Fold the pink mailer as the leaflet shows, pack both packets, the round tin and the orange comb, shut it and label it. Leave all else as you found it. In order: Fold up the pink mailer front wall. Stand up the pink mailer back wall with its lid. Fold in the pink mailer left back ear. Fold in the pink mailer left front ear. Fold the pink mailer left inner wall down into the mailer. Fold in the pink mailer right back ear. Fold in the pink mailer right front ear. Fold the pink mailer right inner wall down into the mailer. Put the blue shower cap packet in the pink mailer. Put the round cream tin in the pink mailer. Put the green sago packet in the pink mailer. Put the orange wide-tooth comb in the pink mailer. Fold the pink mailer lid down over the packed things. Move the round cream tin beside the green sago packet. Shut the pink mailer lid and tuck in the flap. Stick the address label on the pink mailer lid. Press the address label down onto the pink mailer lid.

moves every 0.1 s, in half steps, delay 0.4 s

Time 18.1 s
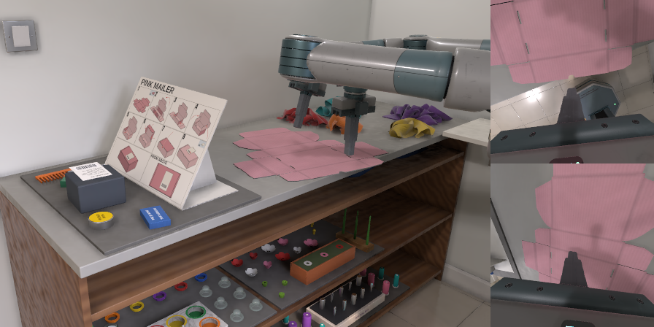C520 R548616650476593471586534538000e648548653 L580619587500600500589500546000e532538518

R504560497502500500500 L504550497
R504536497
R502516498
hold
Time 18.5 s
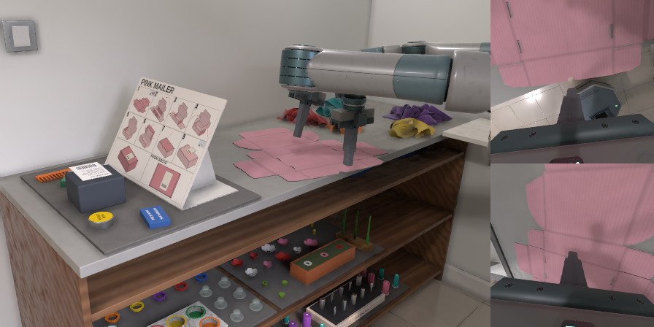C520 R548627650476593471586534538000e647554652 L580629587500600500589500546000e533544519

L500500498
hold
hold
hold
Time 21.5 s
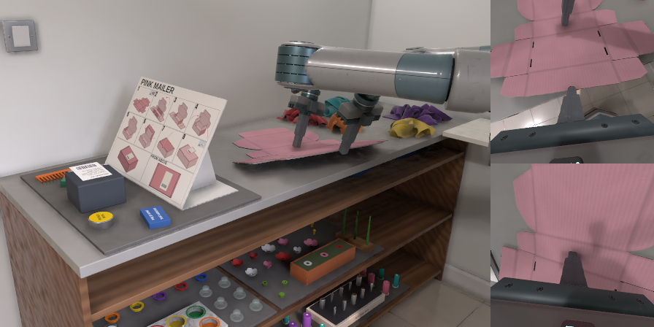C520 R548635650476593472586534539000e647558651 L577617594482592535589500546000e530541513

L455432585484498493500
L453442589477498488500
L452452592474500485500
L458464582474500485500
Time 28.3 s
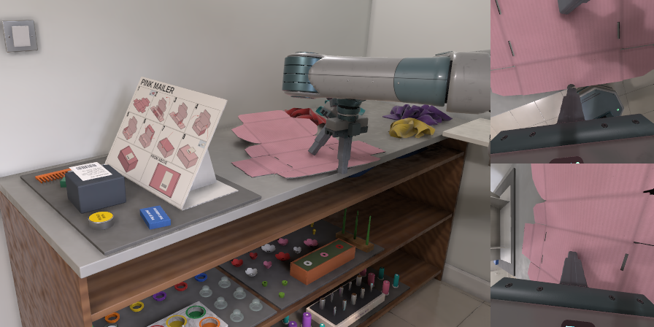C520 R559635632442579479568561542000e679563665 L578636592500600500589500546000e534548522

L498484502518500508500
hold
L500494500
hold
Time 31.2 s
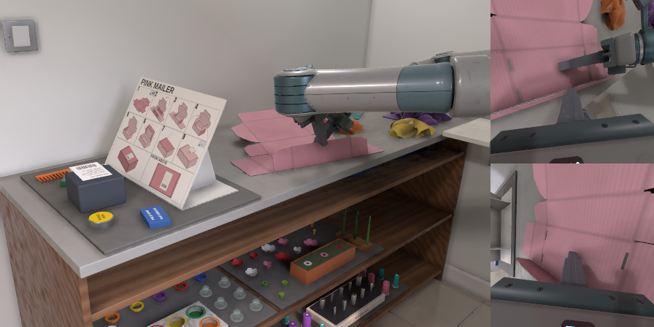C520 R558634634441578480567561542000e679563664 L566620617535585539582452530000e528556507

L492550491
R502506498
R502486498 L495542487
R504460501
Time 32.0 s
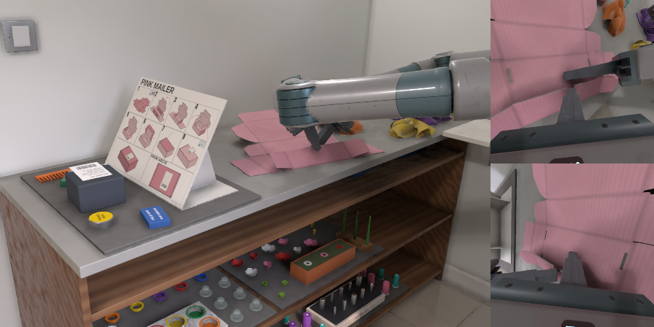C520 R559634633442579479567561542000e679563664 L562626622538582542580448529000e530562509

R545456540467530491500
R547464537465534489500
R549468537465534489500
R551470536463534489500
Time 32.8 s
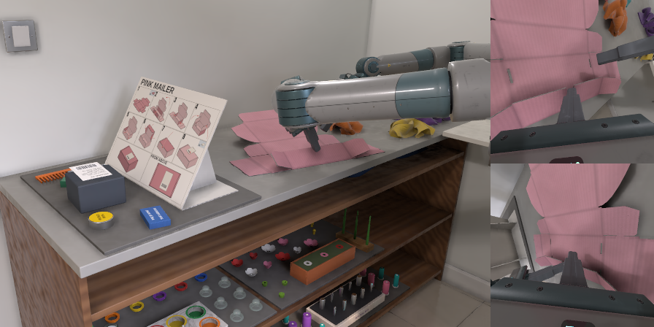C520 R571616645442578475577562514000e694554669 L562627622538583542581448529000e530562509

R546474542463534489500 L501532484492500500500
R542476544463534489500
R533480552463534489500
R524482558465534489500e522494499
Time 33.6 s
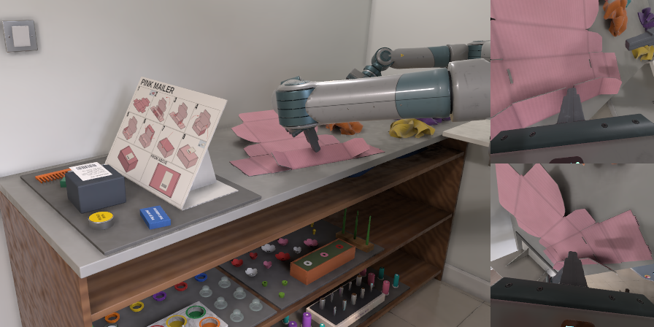C520 R586608658440572466579547461000e711553669 L562627622538583542580448529000e530563509

R481498565463534491500
R477498564465534491500
R477500564465536489500
R477504564465536489500
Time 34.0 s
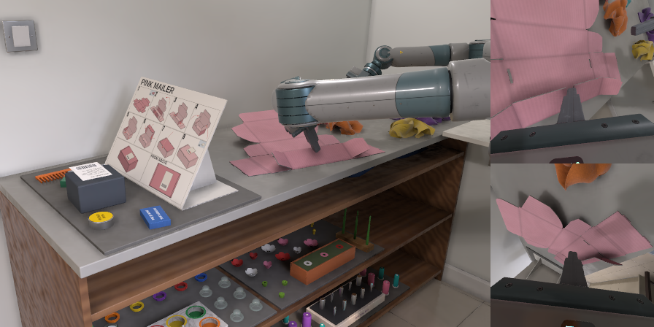C520 R588607669437569464571532438000e711552669 L562627622538582542580448529000e530562509

R474510563465536489500
R474518561465536489500
R470528553465536489500
R469536545465536491500
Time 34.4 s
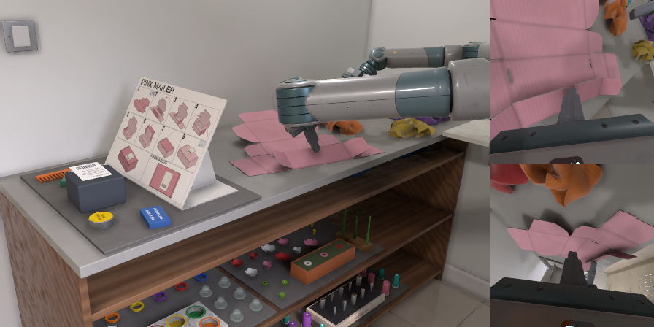C520 R585607680434565463559514420000e706554669 L562627622538583542580448529000e530561509

R468546533465536491500 L501528484
R468554525465536489500
R469558519465536489500
R472556514467534491540
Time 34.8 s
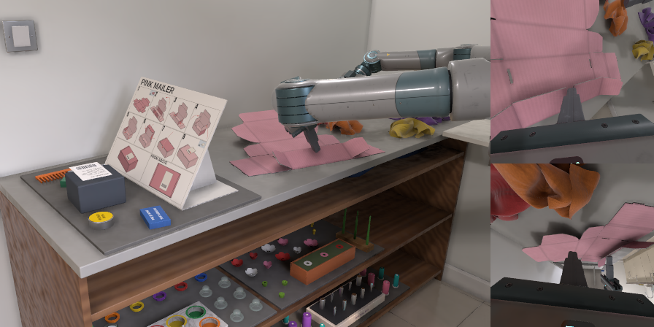C520 R581609690431562463542493410000e699557669 L562627622538583542580448529000e530561509

R479542508476524493540
R489522504487514497540
R496508499496506499540
R499500496500502500540
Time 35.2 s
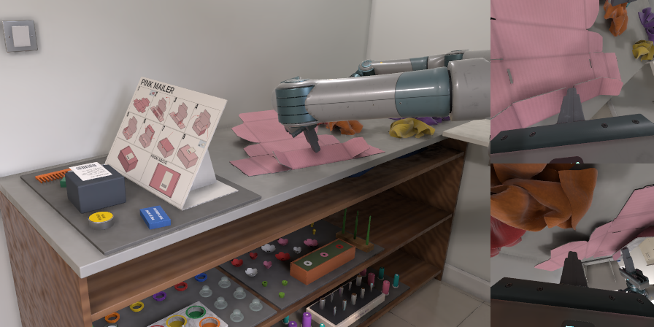C520 R576617695427558465523473407000e691562667 L562627622538583542580448529000e530561509

R499498496500500500520
hold
hold
hold
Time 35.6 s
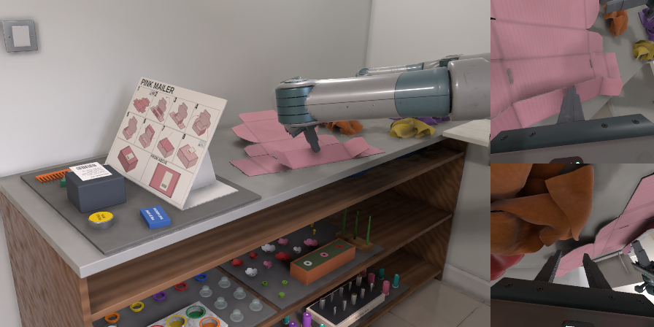C520 R573623697425557466512462408070e688566666 L562627622538583542580448529000e530561509

hold
hold
hold
hold
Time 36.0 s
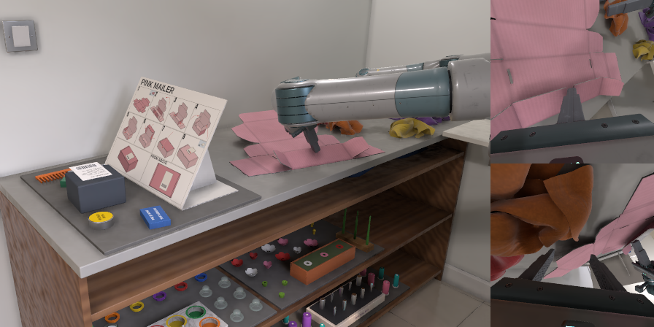C520 R573623696425557466512462408090e688566666 L562628622538583541580448529000e530561509

hold
hold
R499498496
hold
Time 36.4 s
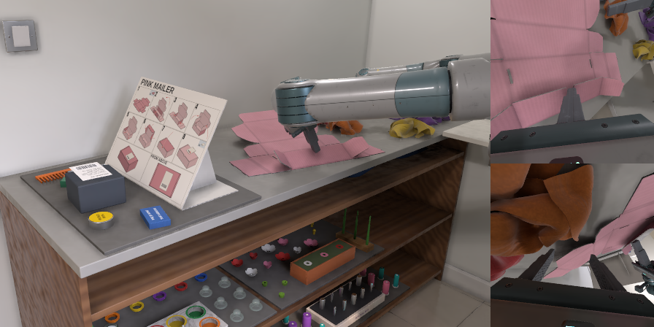C520 R573623696425557466512462408090e688566666 L562628622538583541580448529000e530561509

hold
hold
hold
hold
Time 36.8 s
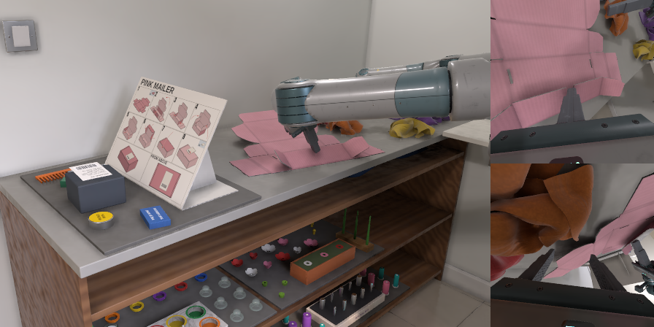C520 R573623696425557466512462408090e688566666 L562628622538583541580448529000e530561509

R476512491502502500500
R454520483502504500500
R438514466501502504500
R437492452502498508497
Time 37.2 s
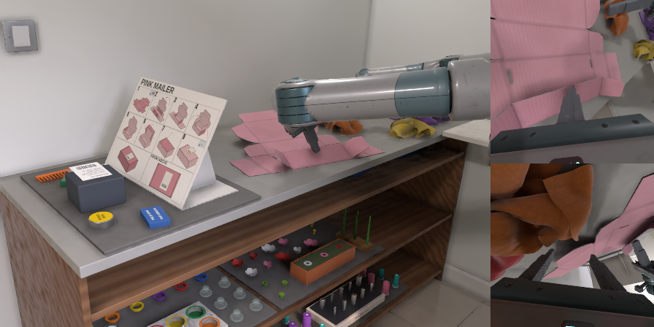C520 R573623696425557466512462408090e688566666 L562628622538583541581448529000e530561509

R456462436502492512500
R479440419505486515488e526486509
R500438402510480516500
R517448396513478516487
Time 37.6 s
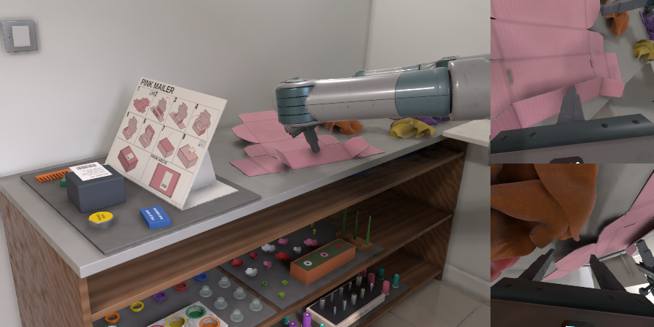C520 R568625694424557467512463408090e684567665 L562628622538583541581449529000e530561509

R524470391519476512500
R527492386521474512484
R526518388525472511500
R525540395527472511482
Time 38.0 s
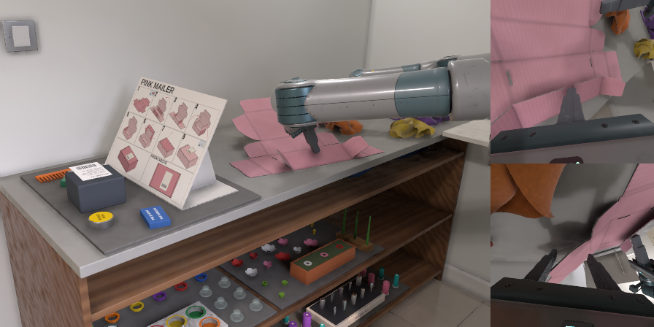C520 R563618684422552465519466408077e688566666 L561628621538583540581449530000e530561509

R520556412528476508500
R515562434528484506479
R508548460519490504500
R503530483
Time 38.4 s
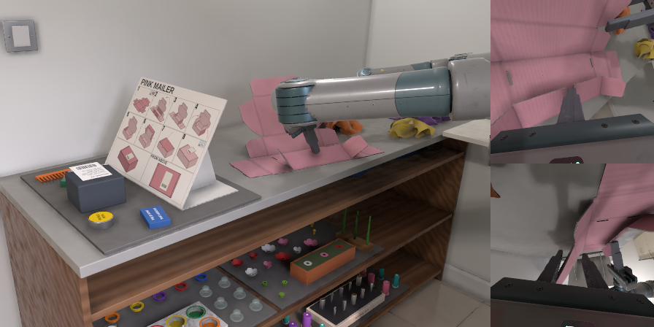C520 R567616667424551460534479408049e697565667 L561628621538583540581449530000e530561509

hold
hold
hold
R502502498502500498490
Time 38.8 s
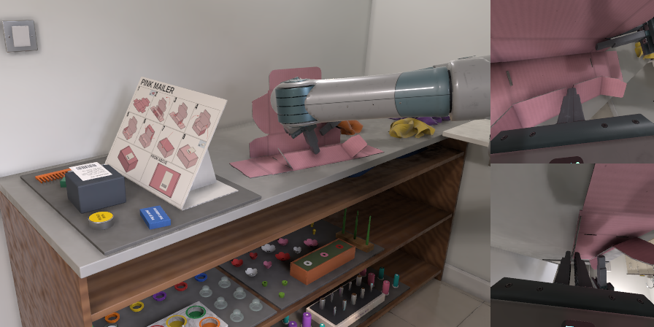C520 R569624655425554460543494410010e701567667 L561628621538583540581449530000e530561509

hold
hold
hold
hold
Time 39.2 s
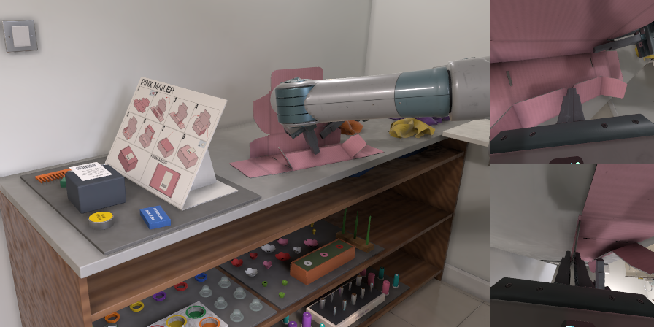C520 R569625655426554460544496411010e701568667 L561629621538584540581449530000e530561509

R498502500500502500500
L505510493
R498504500 L508472488
R498506500 L503432485496500501500
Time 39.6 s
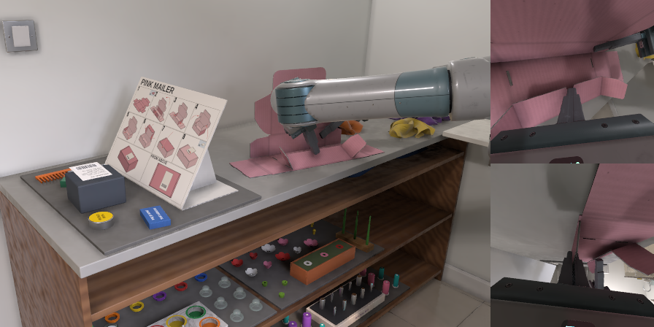C520 R569625655426554460545496411002e701568667 L561629621538584540581449530000e530561509

L471408488502498512500
L429406494511494522500
L389438499516492529500
L361472499520490535500
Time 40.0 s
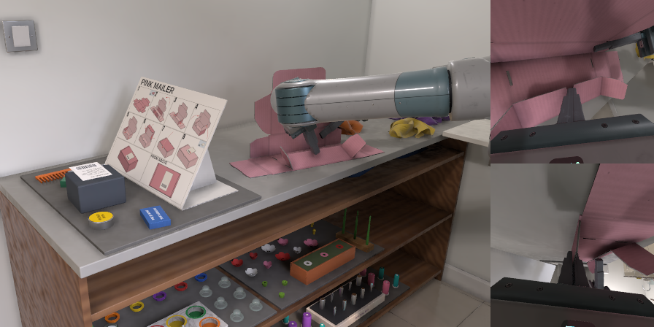C520 R569625655426554459545495411002e700568666 L561628621538584540581449530000e530561509

L342496496520490537500
L333508494520490539500
L331512495518488539500
L334512498521488541500
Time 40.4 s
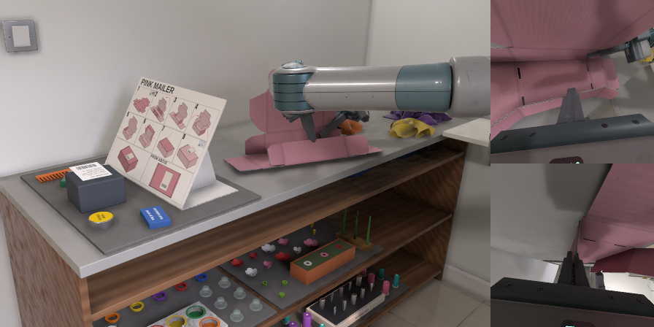C520 R568625655424554463541495409004e701568667 L555615620530585543584455530000e527552505

L340512505521488541500
L354514523520490537500
L368512552514492530500
L394514579510494520500
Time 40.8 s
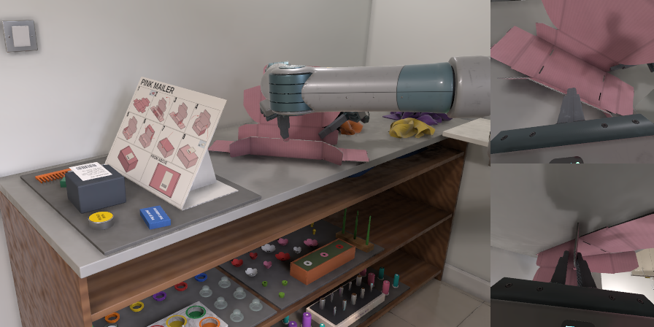C520 R568625655423552464540495409018e701568667 L531615620512583554590468530000e525552499

L442534592
L486554587504498507500
L508552560
L512534530
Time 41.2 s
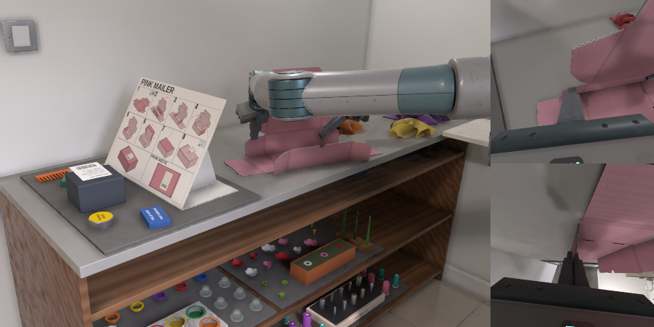C520 R569625655425554461544495410002e701568667 L506617623493578563593482533000e525555497

hold
hold
hold
hold
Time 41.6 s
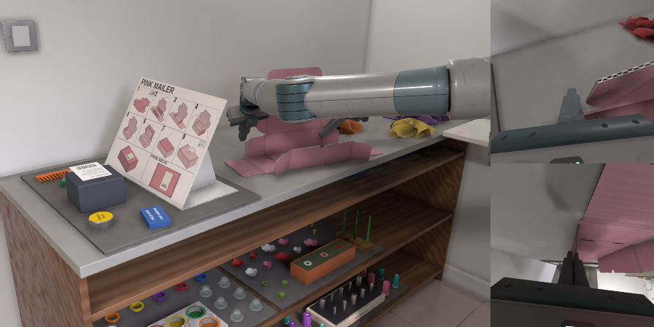C520 R569625655426554460544495411002e701568666 L499624637488576564593486533000e531560512

hold
hold
hold
hold
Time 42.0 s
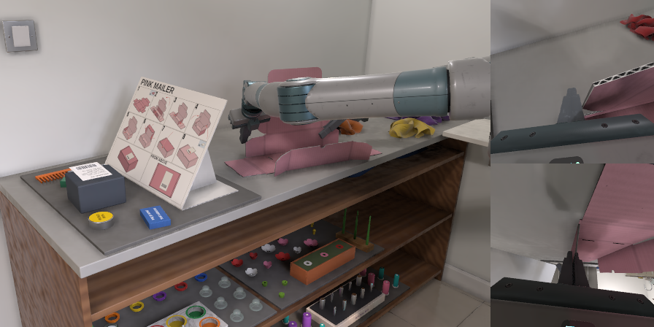C520 R569625655426554460544495411002e701568666 L500625638487575564593487534000e532561513

L483482467
L470464435e473474440
L482446404e459460402
L516442392e458456386
L558446398497500496500
L587450410492502493500
L612458429487504486500
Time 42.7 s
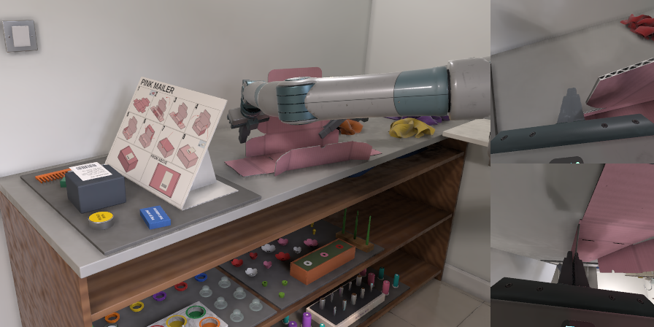C520 R569625655426554460544495411002e701568666 L498624635487575564593487534000e530560510

L625464443484506483500
L635470451481506479500
L638470455479506480500
L638470455479506480500
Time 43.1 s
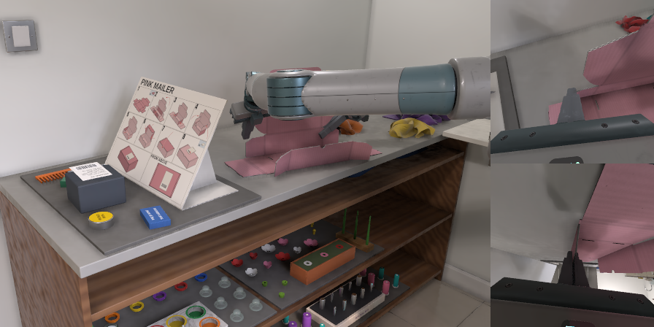C520 R569625655426554460544495411002e701568666 L503615619488576564593487534000e523552492

L638470457479506480500
L638470457479506480500e503466516
Re492498500 L638474459479506480500e507468523
L638490465479506480500e508476537
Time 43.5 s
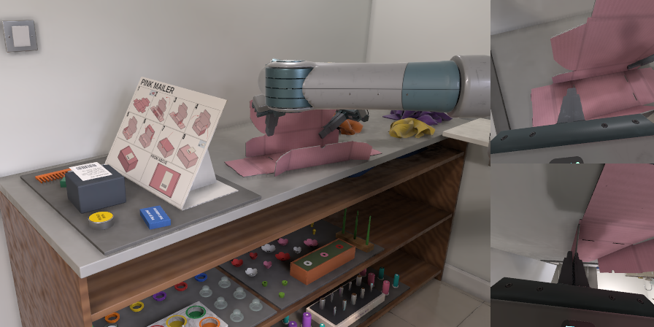C520 R569625655426554460544495411002e701569666 L523610610497582557592481533000e522547487

L638514475479506478500
L632544487477506478500
L618566500479506480500
L593590515
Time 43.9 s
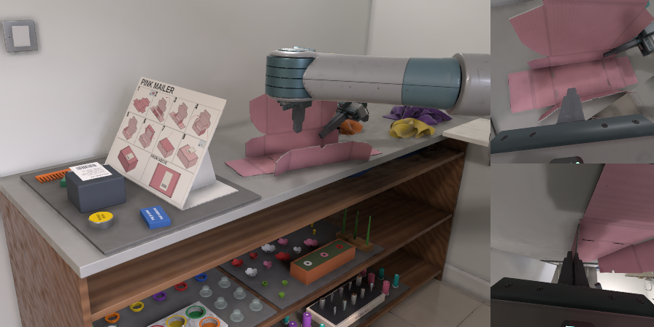C520 R569625655426554460544495411002e701568667 L545605603507587548591475533000e522541488

L561602528492502491500
L525574542
L497536552501500496500
L479506557504502489500
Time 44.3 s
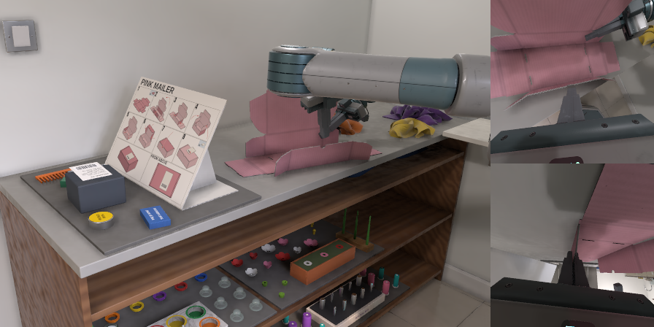C520 R569625655426554460544495411002e701568667 L566610601518591537589469533000e524542496

L473498559505504483500
L471508557506506478500
L473516555507506476500
L477522546506504482500
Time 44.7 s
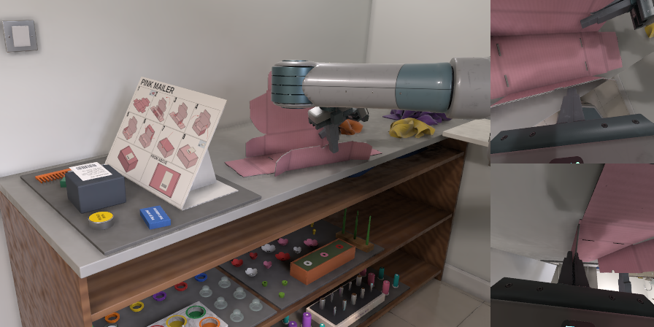C520 R569625655426554460544495411002e701568667 L573623606522592533588467534000e527550505

L481522537506502489500e515530523
L487524527505500495500e514524518
L490524522504500497500e514522518
L491530516504500497500e513530512
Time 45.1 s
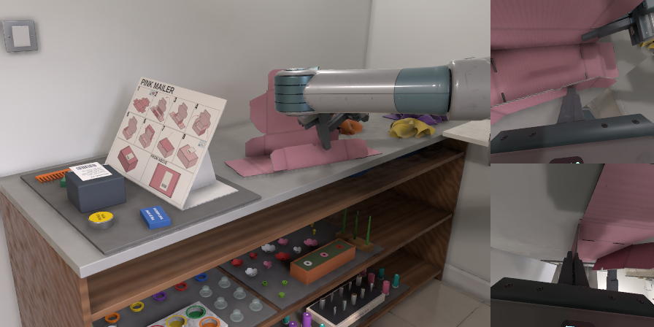C520 R569625655426554460544495410002e701568667 L568624616533588534585457531000e529556510

L493532514e512526516
L494530511
L495528507500498500500
hold
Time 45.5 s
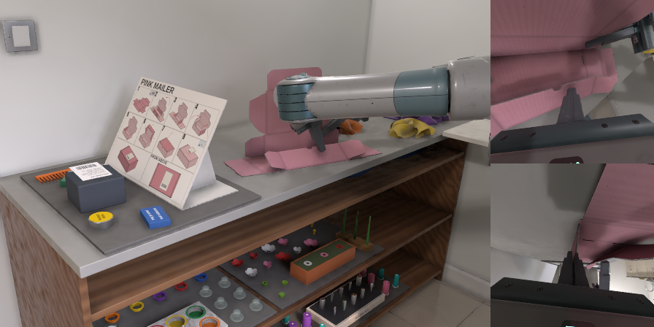C520 R569625655425554461544496410002e701567667 L566627621538585536582451529000e531560512

hold
hold
hold
R501506494498496498511 L496526503
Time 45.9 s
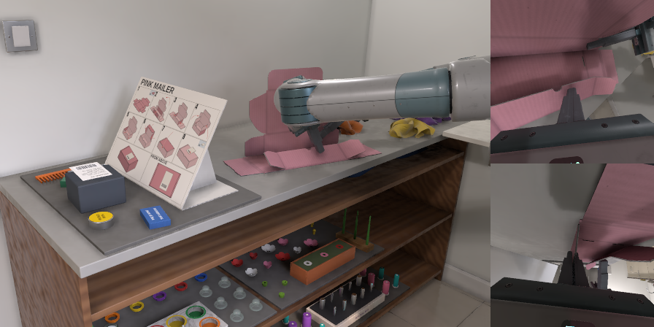C520 R569625655425554462543497410002e701567667 L565628622540584537582449527000e532562513

R500506492 L499530504
R488502492500502498500
R480498490500506498500 L500528500
R480496490
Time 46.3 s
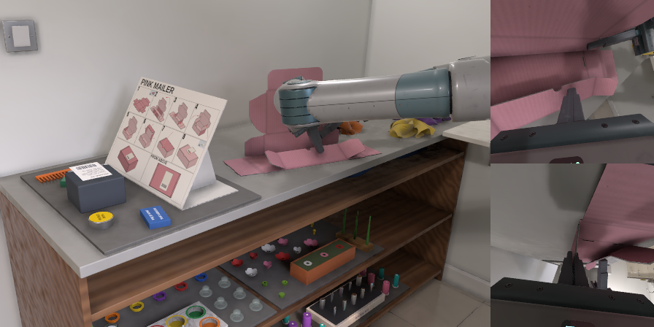C520 R569625655425554462543497410002e701568667 L565629623540584537581449527000e532563513

R484496493
hold
hold
hold
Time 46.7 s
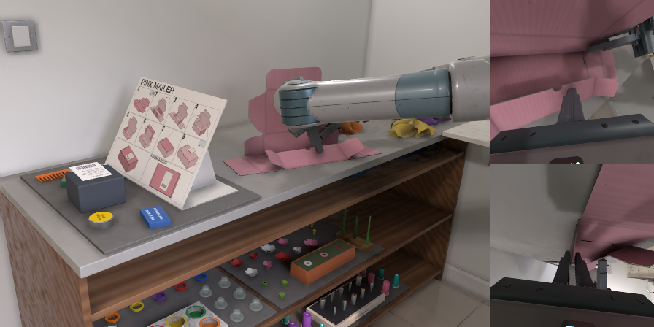C520 R568626655425554463542496410014e700567667 L565629623540583538581449527000e532563513

R498500500500500500486
hold
hold
hold
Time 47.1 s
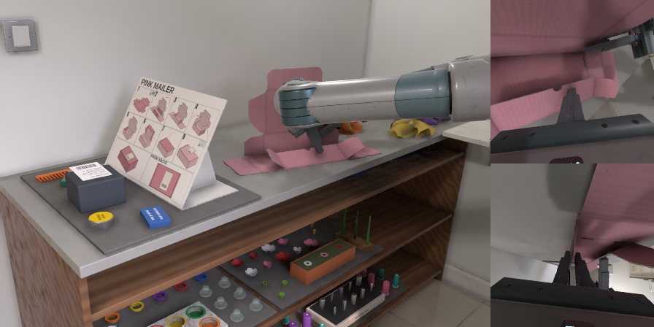C520 R567626654425554463541496409014e699567667 L565629623540583538581449527000e532563513

hold
R501500494
L503514495
R501502494 L504502491496504503500
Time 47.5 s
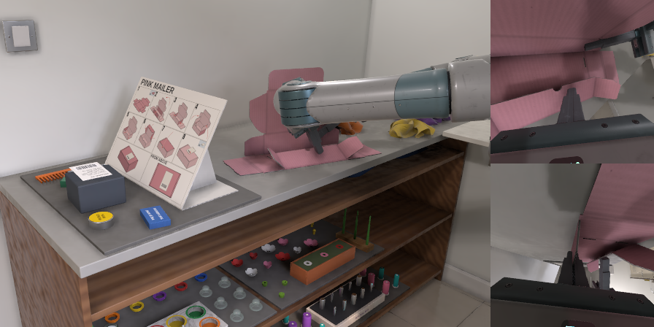C520 R566626655424554464541497409002e699567667 L565629623540583538581449527000e532563513

R501504494 L509490486
L512480479495504505500
L516474470495500507500
L517474466494500511500
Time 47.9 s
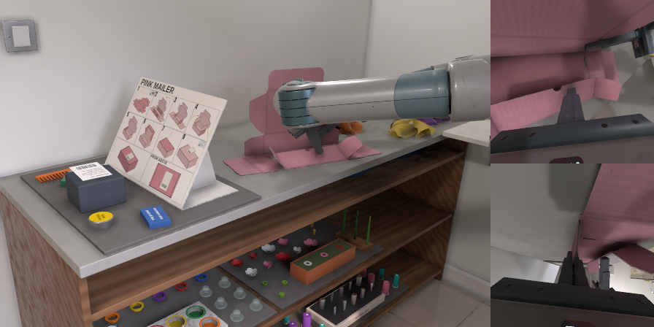C520 R566626654424554464541497409002e699567667 L565630623540584538581449527000e532563513

L518478461495498513500
L517482462495498517500
L518488459495496517500
L518492459495496517500
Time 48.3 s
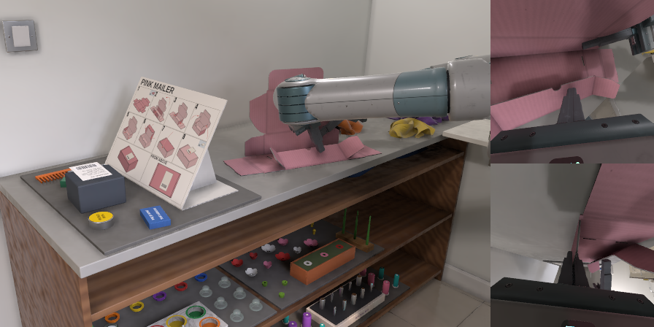C520 R566626654425554463541496409002e699567667 L566627622538585536583451527000e531560512

L520496457497496515500
L518500457496498511500
L515502464
L509502476499500504500
